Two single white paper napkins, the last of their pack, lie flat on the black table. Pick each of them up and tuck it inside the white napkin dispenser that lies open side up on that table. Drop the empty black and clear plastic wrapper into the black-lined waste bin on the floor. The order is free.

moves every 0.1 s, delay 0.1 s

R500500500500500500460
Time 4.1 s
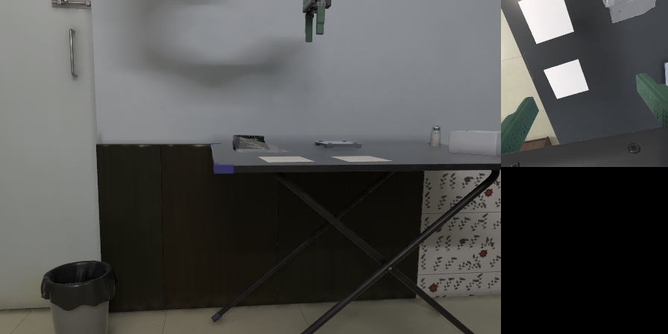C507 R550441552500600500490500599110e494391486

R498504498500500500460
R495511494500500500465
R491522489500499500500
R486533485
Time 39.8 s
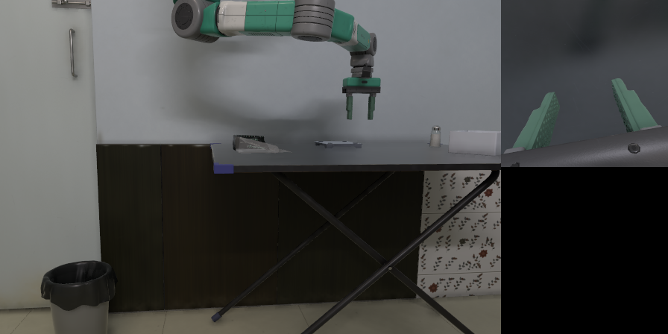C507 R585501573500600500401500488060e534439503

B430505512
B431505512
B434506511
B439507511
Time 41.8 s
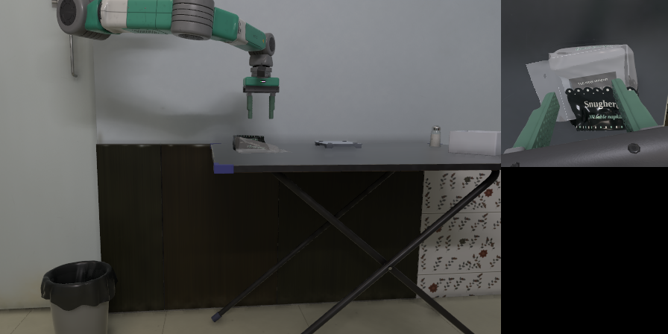C507 R512501576500600500402500479060e467439502

R498506505500499500500
R497513510500498500500
R495522518500497500500
R493530522500496500500
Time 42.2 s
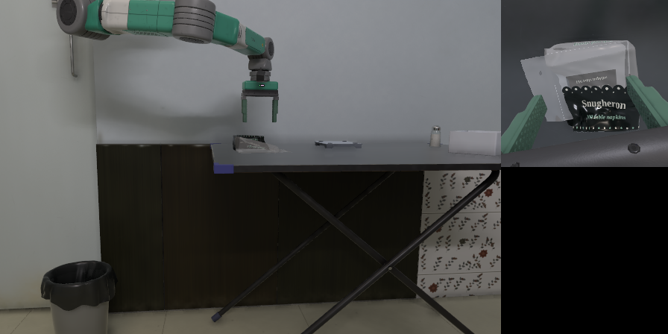C507 R511507580500600500403500477090e468442505

R493536520500496500500
R495537513e501517512
R498534506501499499500e499514506
R499529502
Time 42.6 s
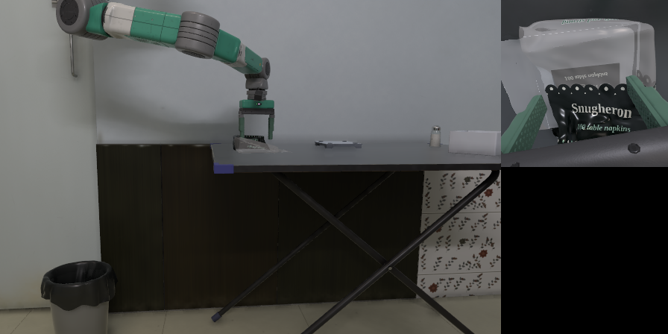C507 R508522587500600500404500473090e468449511

R500521500500500500500
R500513500
R501506500
hold
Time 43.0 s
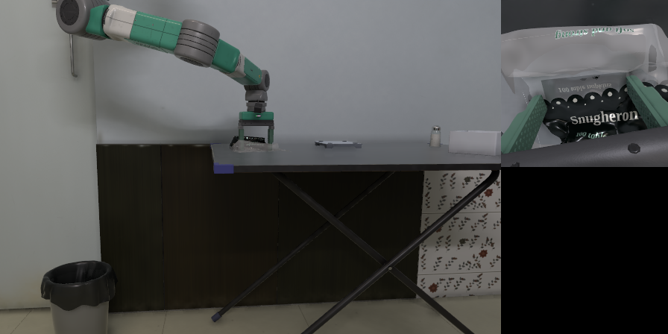C507 R509528587500600500404500473090e468453512

hold
hold
hold
hold
R499502500500500500492
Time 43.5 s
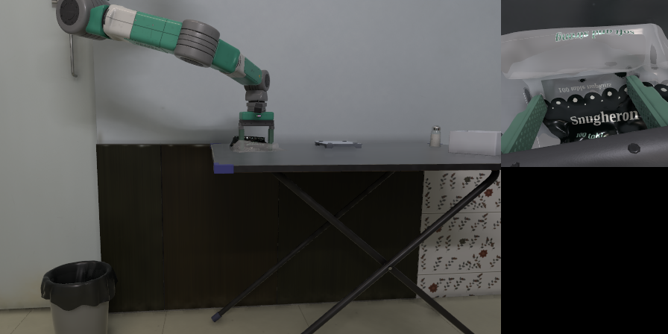C507 R509528587500600500404500473090e468453512

hold
hold
R499502499500500500492
hold
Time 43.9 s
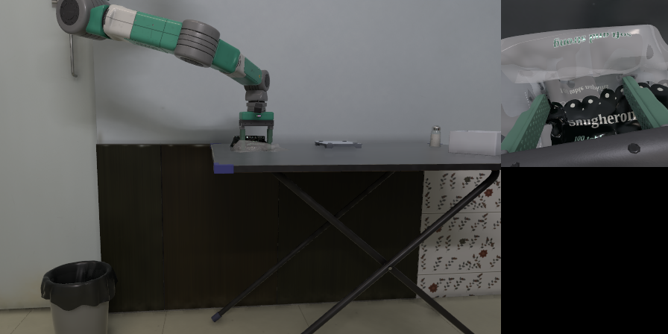C507 R509528587500600500404500473074e468453512

R500502499500500500492
hold
R499502500500500500492
hold
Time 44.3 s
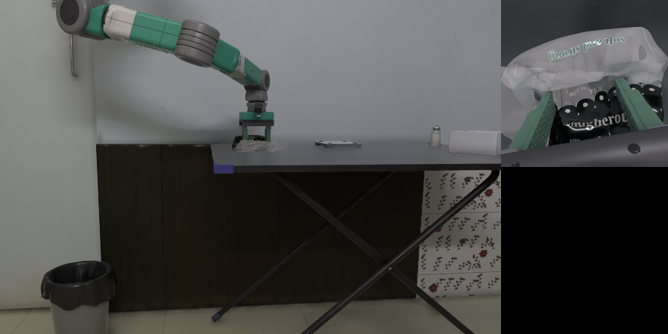C507 R509528587500600500404500473058e468453512

R499502500500500500492
hold
R499502499500500500492
hold
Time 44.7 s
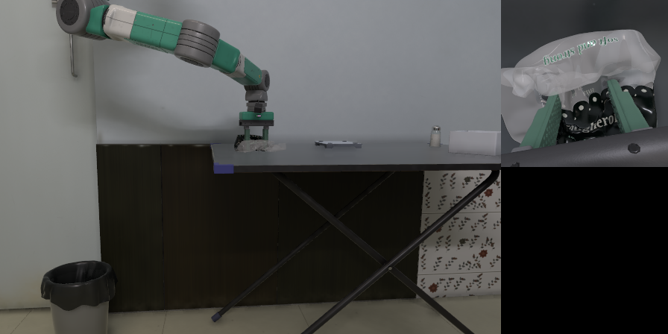C507 R509528587500600500404500472042e468453512

R500502500500500500492
hold
R499502500500500500492
hold
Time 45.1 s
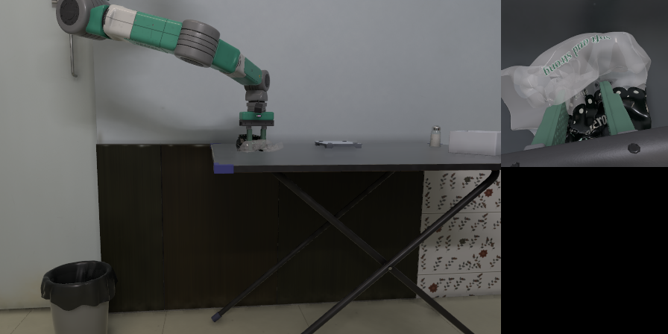C507 R509528587500600500404500472027e468453512

R499502499500500500492
hold
R499502499500500500492
hold
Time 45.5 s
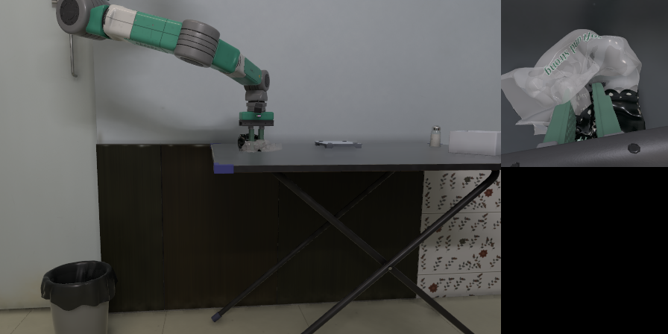C507 R508528587500600500404500472011e468453512

R500502500500501500496
hold
R499502499500500500497
hold
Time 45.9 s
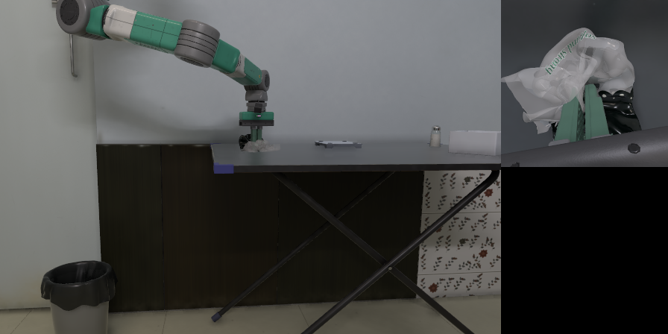C507 R509528587500600500404500473002e468453512

hold
hold
R499496500
R499487500
R499472500
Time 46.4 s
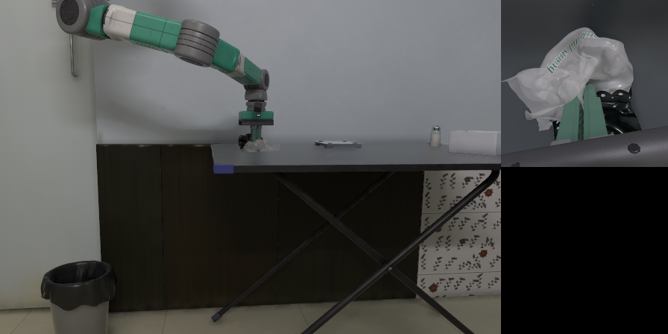C507 R508526587500600500404500473002e468452512

R498460500e503478494
R490459501500498501500e502477492
R478464503500496501500e500482491
R467476505500492500500e498489490
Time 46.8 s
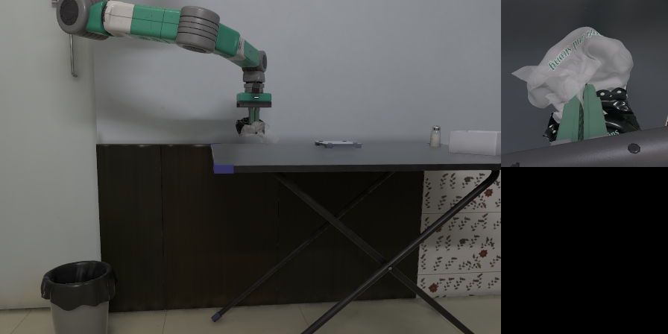C507 R504509588501600500405501470002e469443508

R459489505500486500500e498493493
R453498507500483501500
R448501507500484501500
R445502508500484501500
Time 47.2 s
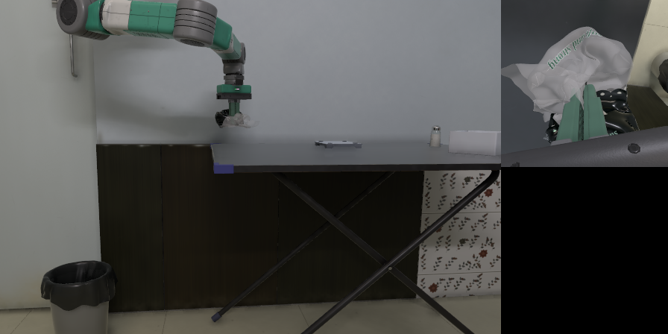C507 R484506590501600501414501450002e467442505

R445503508500483501500
R445503508499483501500e503502507
R445502508499484501500e505500511
R444503508500484501500e505504515
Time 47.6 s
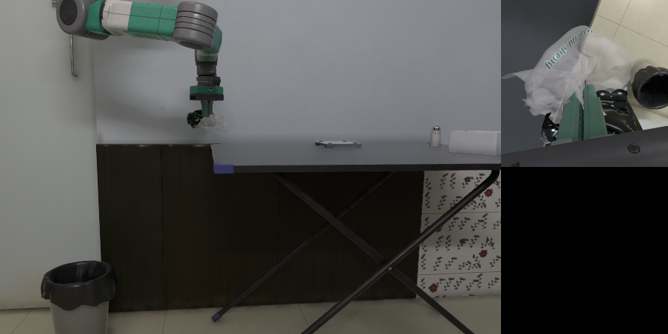C507 R460507594501600500428501430002e468443508

R445506508500484501500e506507519
R445511508500484501500e507508524
R448515508500485501500e506512528
R450520507500487501500
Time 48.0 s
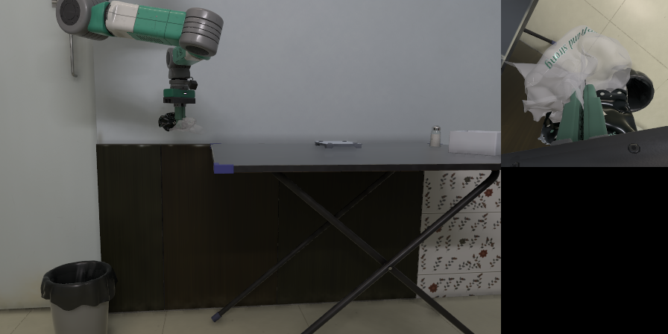C507 R437511597500600500447500415002e471447518

R452526506500488500500
R455532506500489500500
R459535506500491500500
R461538506500492500500
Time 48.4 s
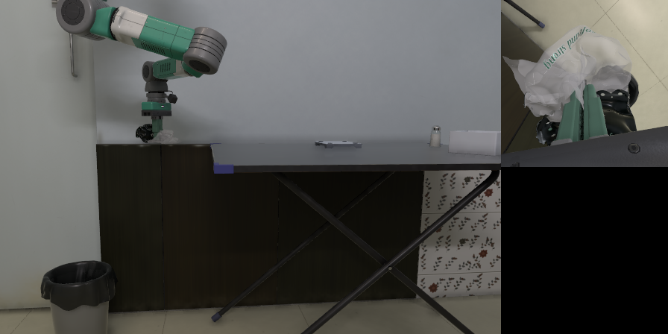C507 R417525600501600500461500408002e471458533

R462539506500492501500
R463540505500492501500
R464539505501493500500
R463539505501493500500
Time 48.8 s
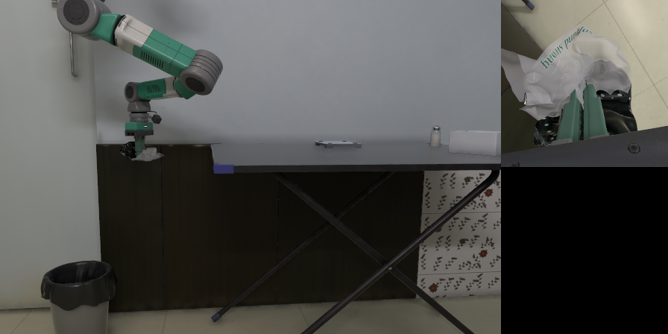C507 R401542603500600500472500404002e466471546

R463540505500492500500
R464540505500492500500
R463540505501493500500
R463539505501493500500
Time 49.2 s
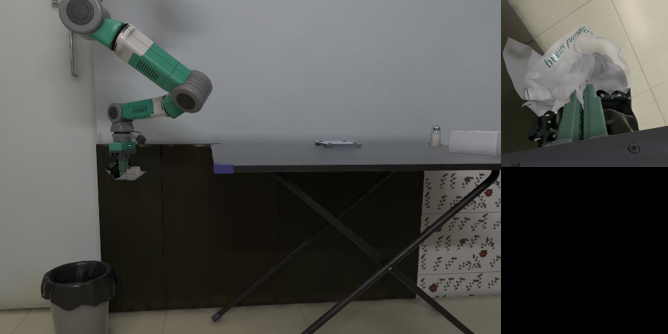C507 R385560605501600500483500402002e456484558

R463539505500492501500
R463540505500492501500
R463540505501492500500
R463539505501493500500
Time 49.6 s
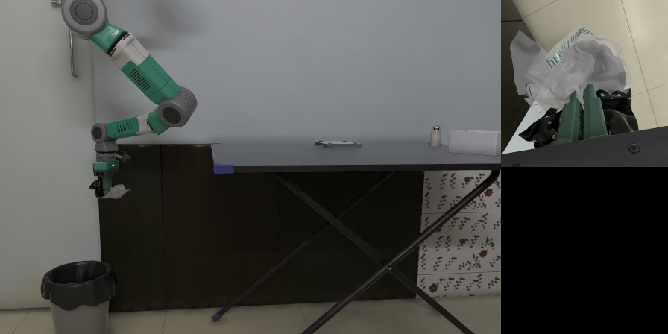C507 R369578607500600500495500400002e442495567

R463539506500493500500
R464541506500492501500
R464540506501491501500
R468542506501492500500
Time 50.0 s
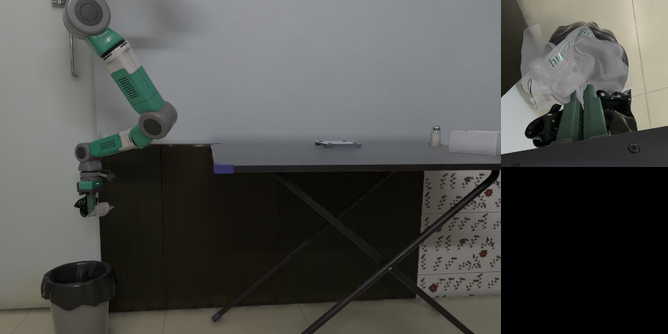C507 R353596609500600500507499400002e424504573

R472545505501493500500
R477548504501496501500
R483551504
R490551503
